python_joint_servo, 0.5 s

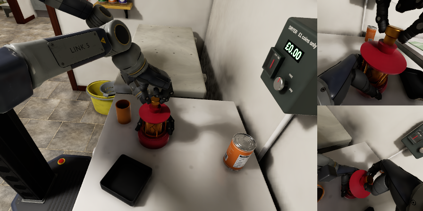R joints 27 82 -97 91 52 -59 55, 550 -32 181, 0 0 -100, 94 34 0, 23, tips 16 27 124, 23 64 125, 6 65 125, -10 40 61, -21 39 55. L joints 32 53 -109 66 38 -2 86, 551 -29 33, -3 -77 -64, -100 4 0, 96, tips 15 14 122, 21 -104 124, 4 -108 125, -12 -106 122, -28 -102 103. Torso joints 693. Base. Camera 565 -486 556, -1 75 -66, 100 5 5
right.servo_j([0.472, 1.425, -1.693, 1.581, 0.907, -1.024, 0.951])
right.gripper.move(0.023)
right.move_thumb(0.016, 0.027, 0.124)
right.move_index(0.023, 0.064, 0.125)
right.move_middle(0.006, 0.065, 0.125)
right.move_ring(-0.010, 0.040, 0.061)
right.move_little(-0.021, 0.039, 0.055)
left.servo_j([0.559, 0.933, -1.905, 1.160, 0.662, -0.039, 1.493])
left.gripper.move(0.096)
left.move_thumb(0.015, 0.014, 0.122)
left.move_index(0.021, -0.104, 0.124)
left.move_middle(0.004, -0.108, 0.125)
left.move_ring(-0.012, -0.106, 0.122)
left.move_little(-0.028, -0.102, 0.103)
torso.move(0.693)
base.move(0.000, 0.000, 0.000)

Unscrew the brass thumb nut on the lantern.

right.servo_j([0.532, 1.388, -1.618, 1.369, 1.576, -0.863, -0.305])
right.gripper.move(0.008)
right.move_thumb(0.015, 0.045, 0.119)
right.move_index(0.022, 0.058, 0.123)
right.move_middle(0.006, 0.058, 0.123)
right.move_ring(-0.010, 0.042, 0.057)
right.move_little(-0.021, 0.041, 0.052)
left.servo_j([0.558, 0.925, -1.904, 1.154, 0.657, -0.034, 1.489])
left.gripper.move(0.090)
left.move_thumb(0.011, -0.018, 0.127)
left.move_index(0.019, -0.089, 0.127)
left.move_middle(0.005, -0.094, 0.126)
left.move_ring(-0.011, -0.097, 0.124)
left.move_little(-0.028, -0.102, 0.104)
